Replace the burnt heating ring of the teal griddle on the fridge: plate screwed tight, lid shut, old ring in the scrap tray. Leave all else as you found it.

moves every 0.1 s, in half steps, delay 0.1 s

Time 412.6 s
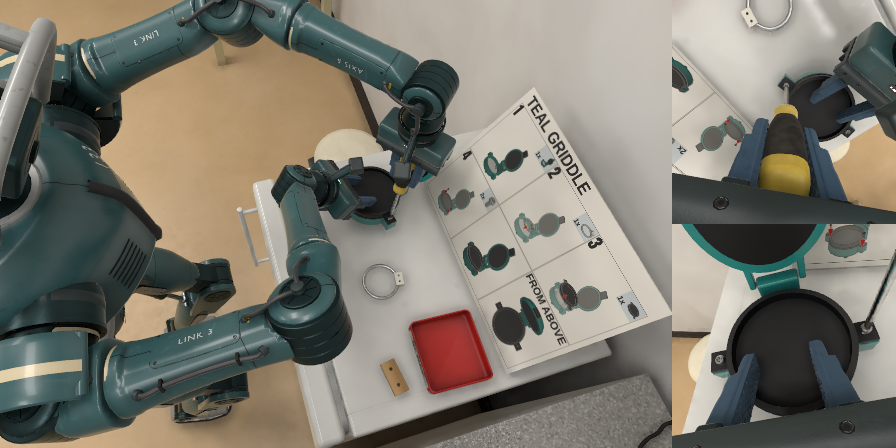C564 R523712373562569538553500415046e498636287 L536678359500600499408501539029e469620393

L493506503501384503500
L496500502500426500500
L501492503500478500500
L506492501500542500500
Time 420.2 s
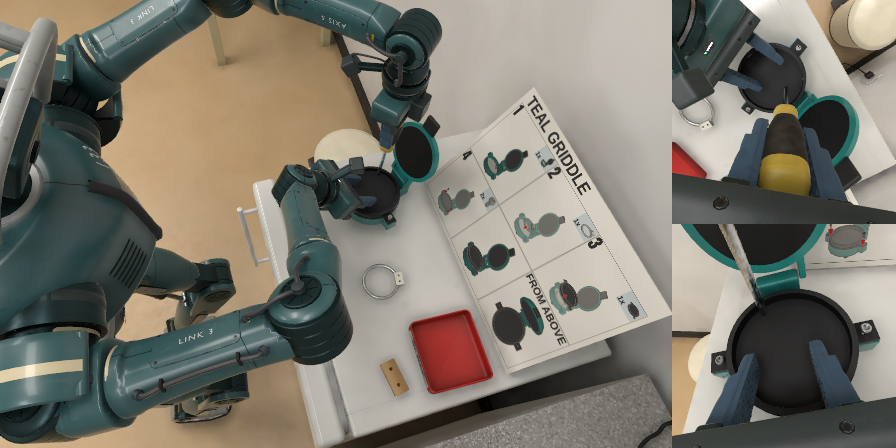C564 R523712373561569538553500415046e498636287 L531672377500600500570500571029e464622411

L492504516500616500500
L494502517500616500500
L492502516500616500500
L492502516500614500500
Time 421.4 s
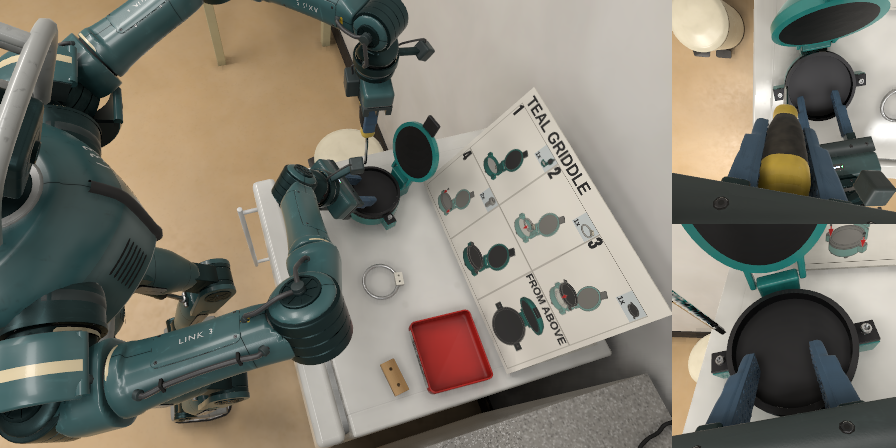C564 R523712373561569538553500415046e498636287 L519675387500600500495500400029e456629426

L478510510500564500500
L490506505500536500500
hold
L502502501
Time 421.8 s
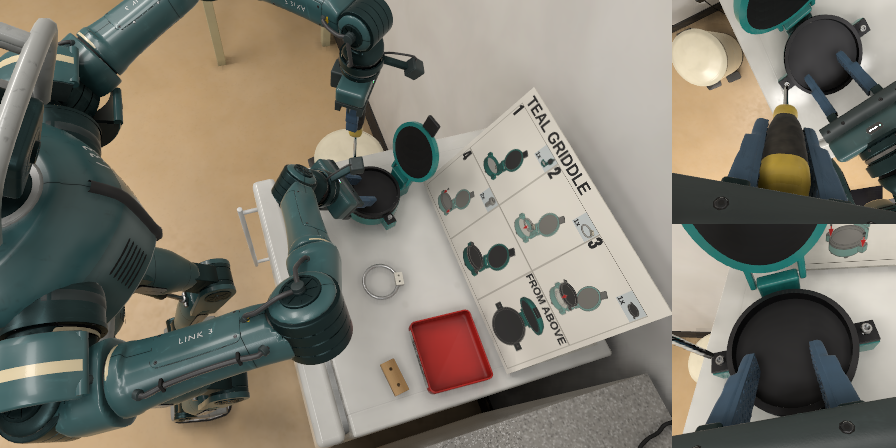C564 R523712373561569538553500415046e498636287 L516676388500600500465500406029e454630429

hold
L502502501
L503506499499500502500
L502510497
L502510497
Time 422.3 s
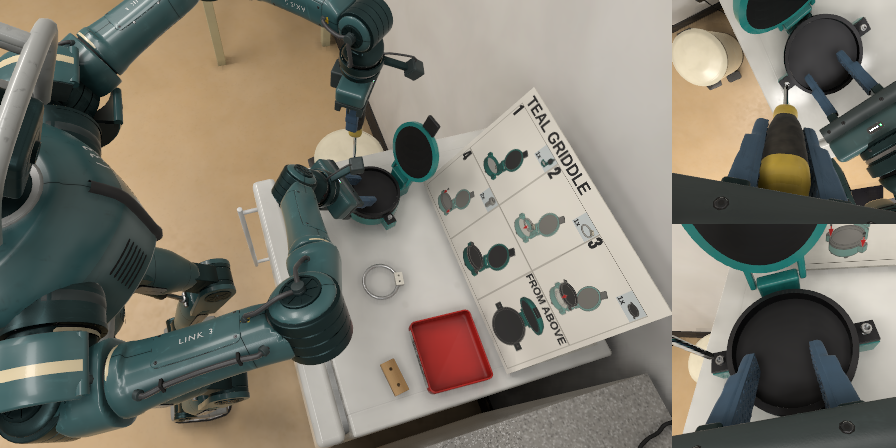C564 R523712373561569538553500415046e498636287 L516677388500600500465500406029e454631429

L503510499
L502512501
L502512501500492500500
L500510496500454500500e498492499
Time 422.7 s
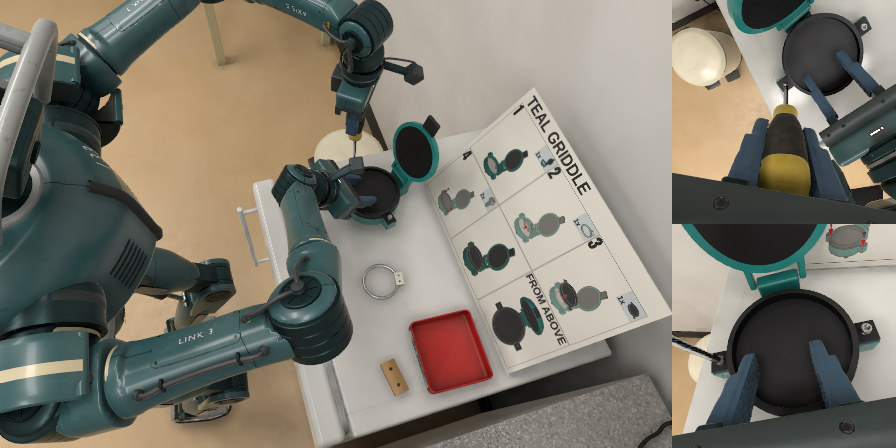C564 R523712373561569538553500415046e498636287 L516678387500600500466500406029e454632430

L501508494499410502500e500488496
L503508492499384502500e501488494
R499522497 L505508491499378502500e504494493
L507508493499378502500e504494493
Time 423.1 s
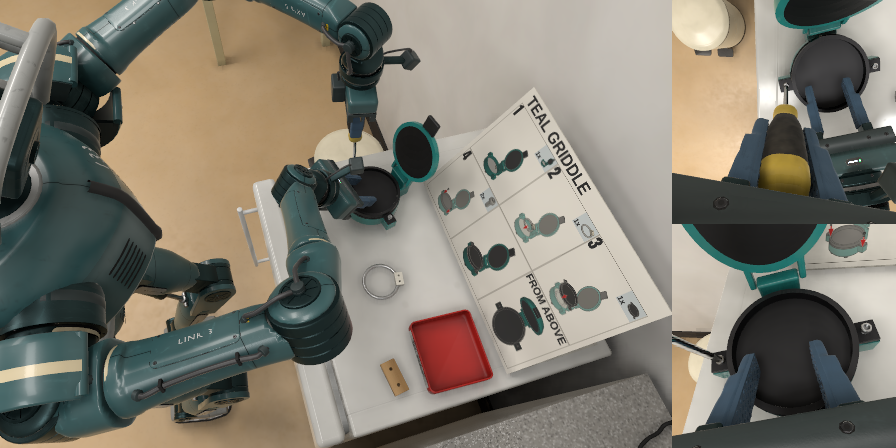C564 R523712373561569538553500415046e498636287 L516679386500600500539500408029e454629428

L509506494497380501500e501488494
L509506496498380499500
L509506496500378500500
L513506498500378500500
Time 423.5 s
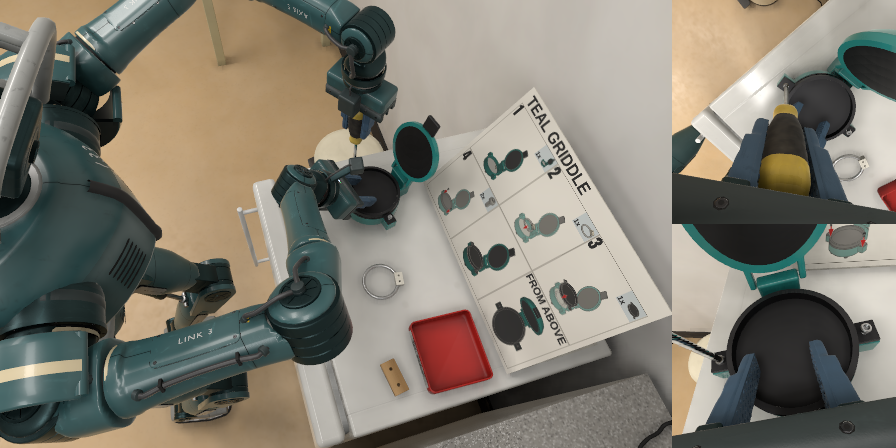C564 R523712373562569538553500415046e498636287 L517679384500600500591500460029e455627427

L512506500499378502500
L512506503500378500500e501486491
L511506505500378500500e498482492
L509506508500380500500e500484493
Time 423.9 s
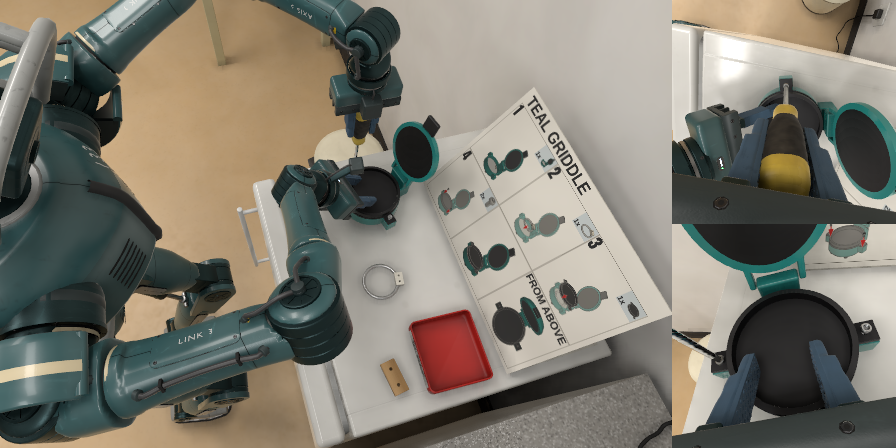C564 R523712373562569538553500415046e498636287 L519679384500600500584500554029e455624425

L508506510499380502500e499486494
L508506510499378502500
L505506510501378503500
L503506511501378503500
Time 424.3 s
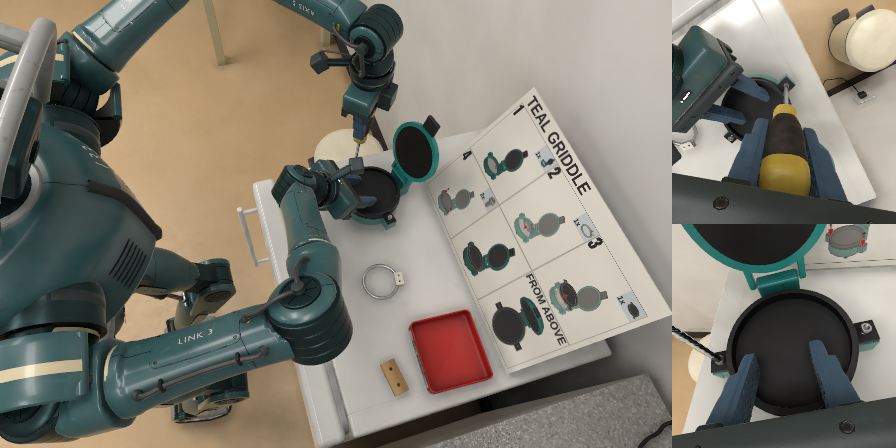C564 R523712373562569538553500415046e498636287 L520679386500600499525501597029e455621424

L501506510501378503500
L498506511501380503500e493480496
L496506510501380503500e491478495
L495506509501378503500e491478495
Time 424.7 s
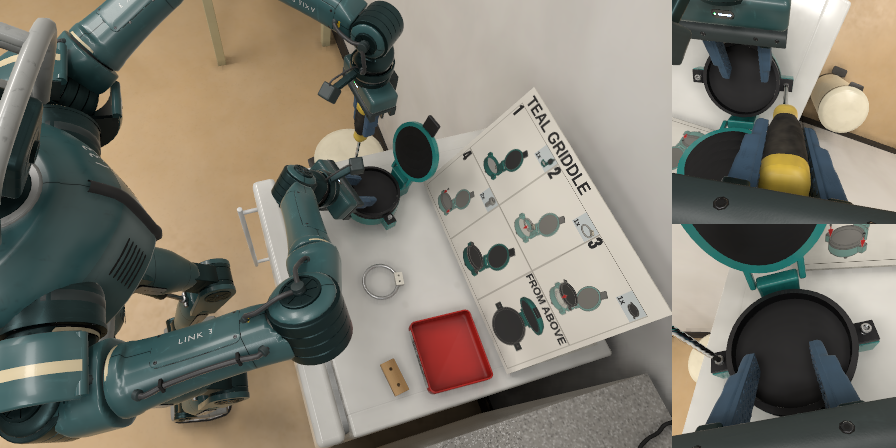C564 R523712373562569538553500415046e498636287 L520679388500600499442501582029e453617423

L494506506501378503500
L493506503501380503500
L492506502499388502500
L496506502499428502500
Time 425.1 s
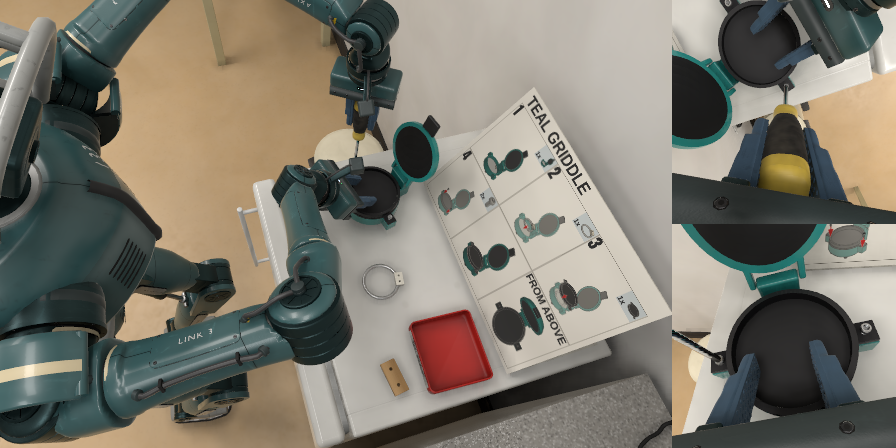C564 R523712373562569538553500415046e498636287 L518679389501600500400501500029e451613422

L499506502499472502500
hold
hold
L502500501
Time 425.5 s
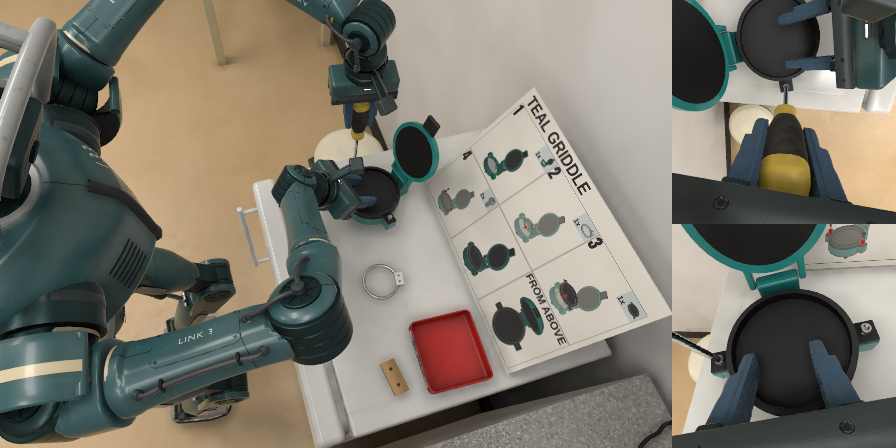C564 R523712373562569538553500415046e498636287 L518679389501600500401501487029e451613422

L503496499499508502500
L504496500501548503500
L508498498501592503500
L512500500500616500500e508518503
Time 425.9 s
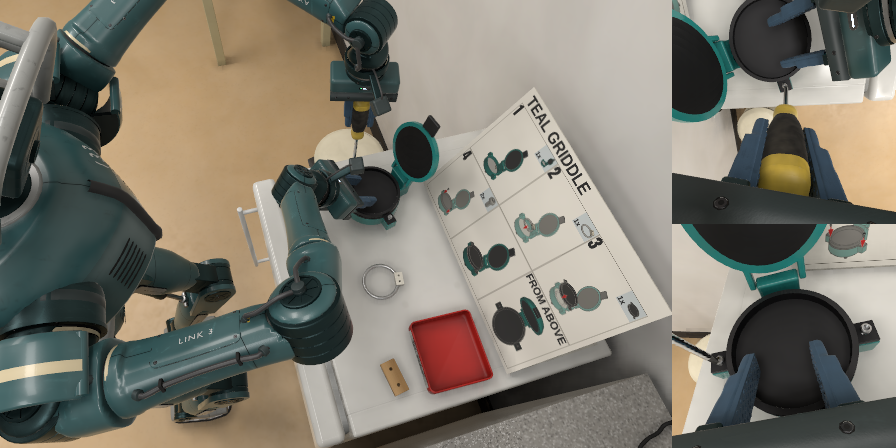C564 R523712373562569538553500415046e498636287 L518678388499600500402499520029e452614422

L511502497498620499500e508516503
L509502496501620498500
R497520498 L508502495501620498500
L506502494500620500500
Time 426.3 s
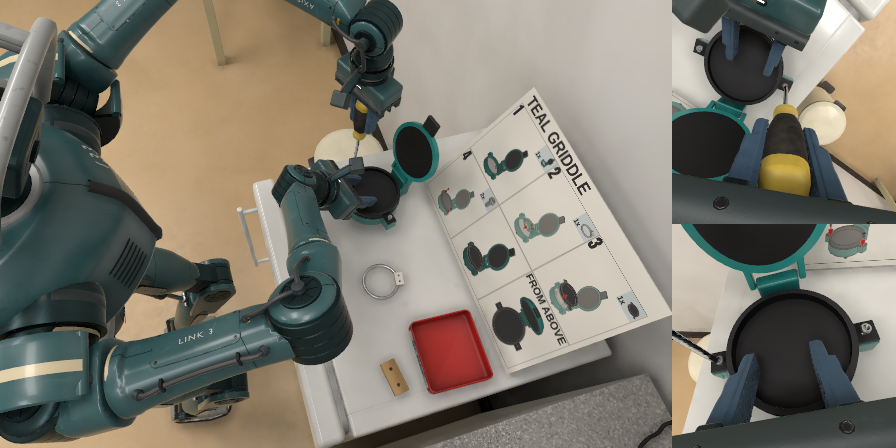C564 R523712373562569538553500415046e498636287 L520678387500600500462500592029e454618423

L504502493500620500500
L501502491500620500500
L500502493500620500500e503510502
L499500494500622500500
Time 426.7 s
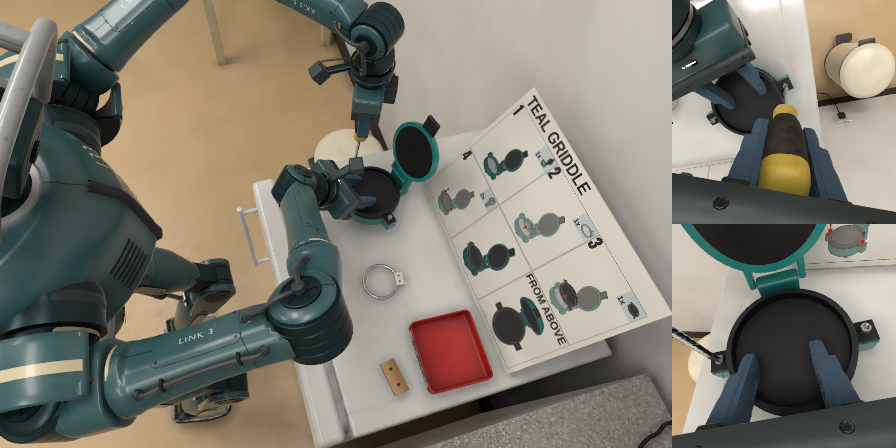C564 R523712373561569538553500415046e498636287 L520678386500600500536500593029e455622424

L497500493500622500500
L494502494500620500500
L495502497500620500500
L494502499500620500500
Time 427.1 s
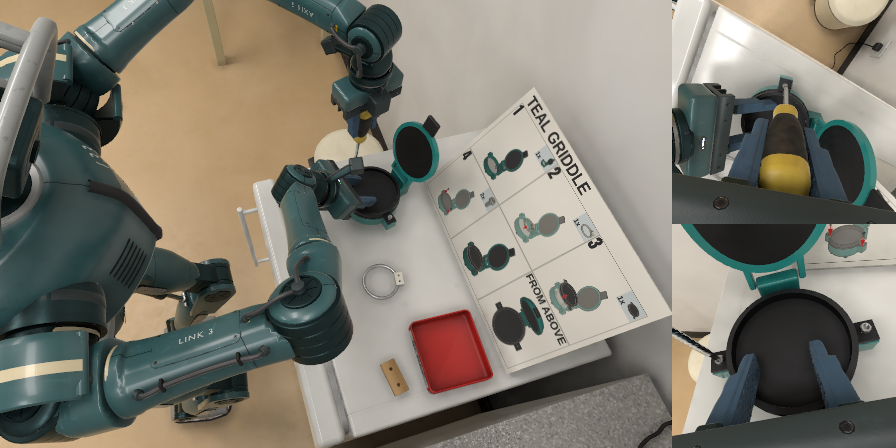C564 R523712373561569538553500415046e498636287 L518678384500600500595500533029e455625425

L493502500500620500500e499508506
L493502503500620500500
L495500504500620500500
L494502506500620500500
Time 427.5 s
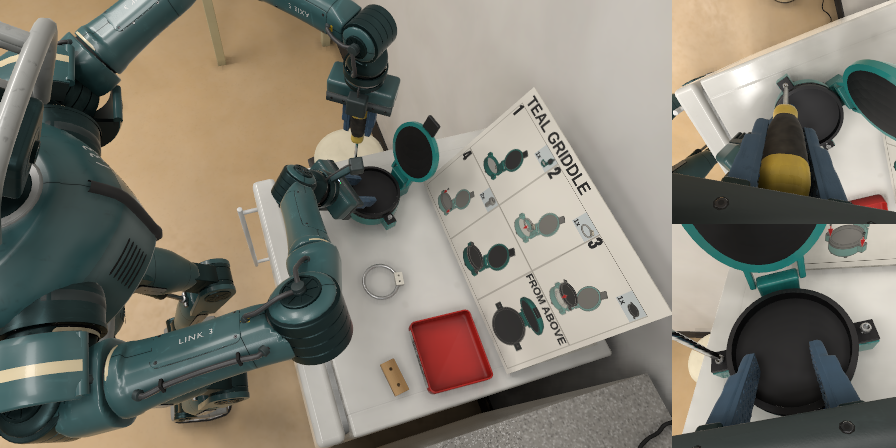C564 R523712373561569538553500415046e498636287 L517678385500600500586500449029e455627427

L496502507500620500500
L496502510500620500500e495508509
L499500509500614500500e497504505
L501502506500572500500
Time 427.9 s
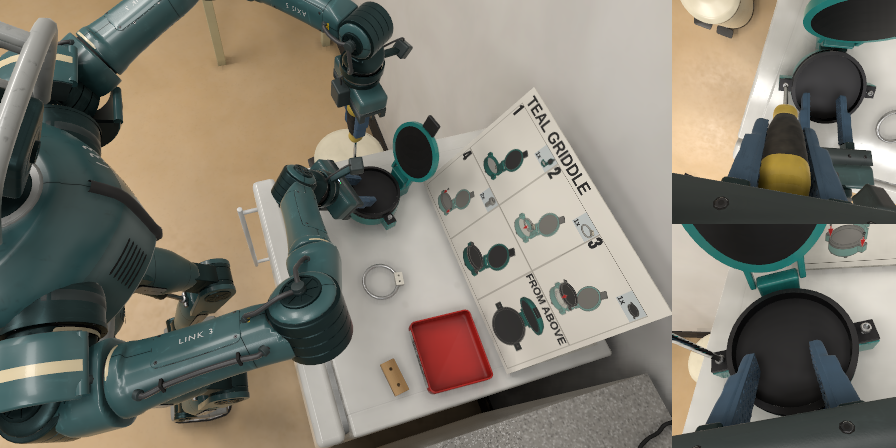C564 R523712373561569538553500415046e498636287 L516678386500600499511499401029e454629429

L501506503502528501500
L502510501
L503514499
L502512501
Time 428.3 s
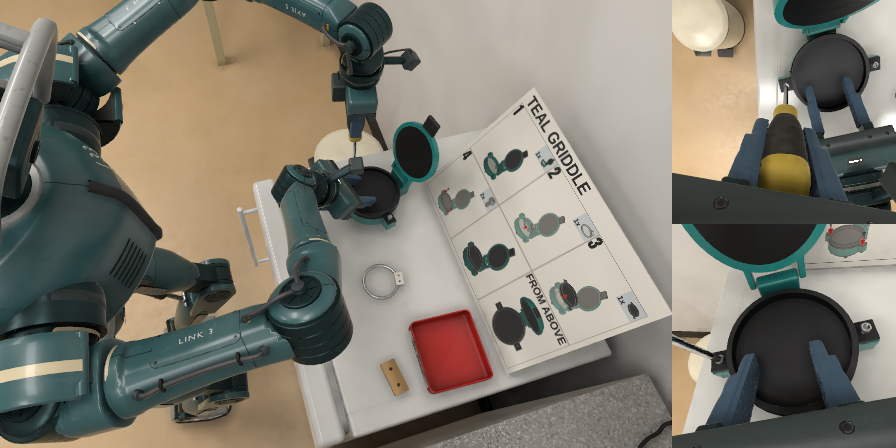C564 R523712373561569538553500415046e498636287 L516679386500600500506500400029e454630429

hold
R499522497
hold
L503512499499492502500
L504510498499452502500
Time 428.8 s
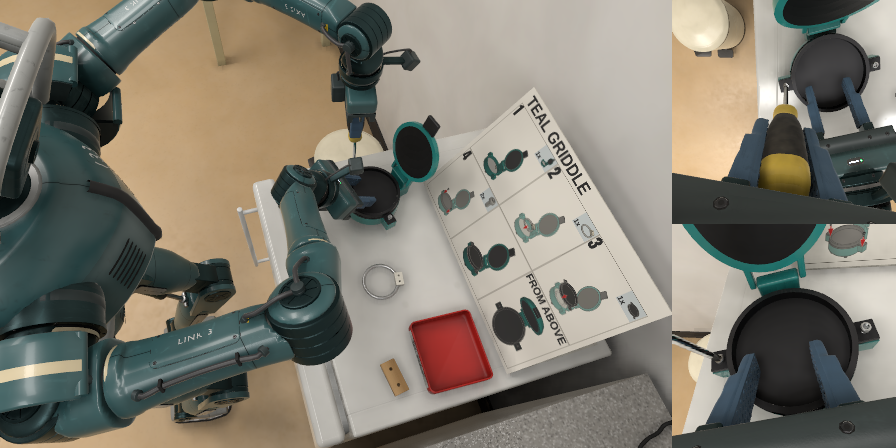C564 R523712373562569538553500415046e498636287 L516679386500600500506500400029e454630429

L506510494499408502500
L506510494499384502500
L508510495500378500500e501488494
L509510496500376500500e500486493
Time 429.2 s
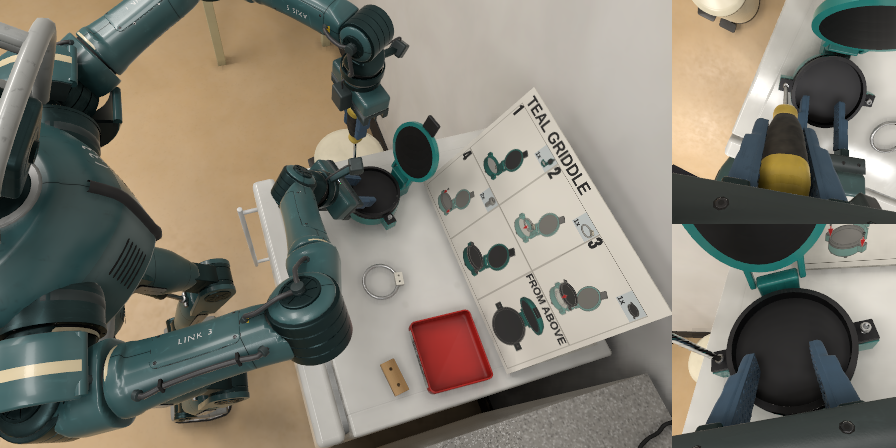C564 R523712373562569538553500415046e498636287 L516679385500600500565500424029e455628428

L511510497499376502500e504486490
L512510500499378502500
L513510501500378500500
L512510503500378500500
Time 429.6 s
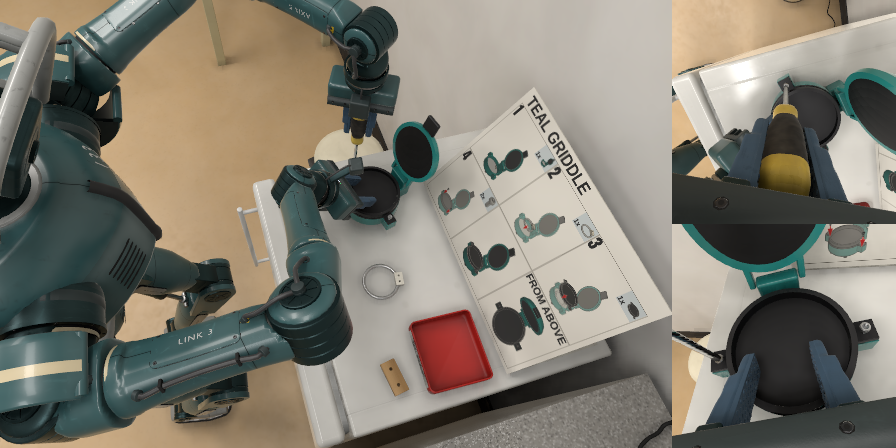C564 R523712372562569538553500415046e498636287 L518679384500600500599501511029e455626426

L511510505500378500500
R498522499 L509510508500376500500e500486493
L511508509502376501500e499482490
L508508510501378503500e501486491
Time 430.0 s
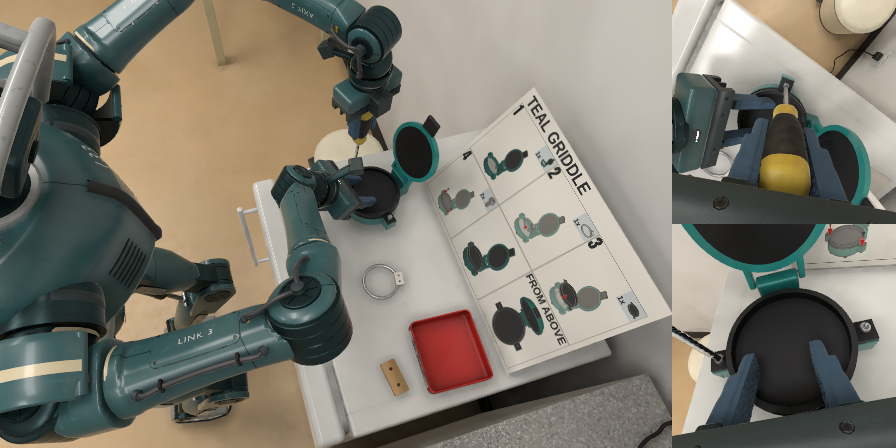C564 R523712373562569538553500415046e498636287 L519678385500600499564501577029e455623424

L505508510501378503500e495486497
L502508513500378500500e494484499
L500508512502378501500
L500508512501376503500
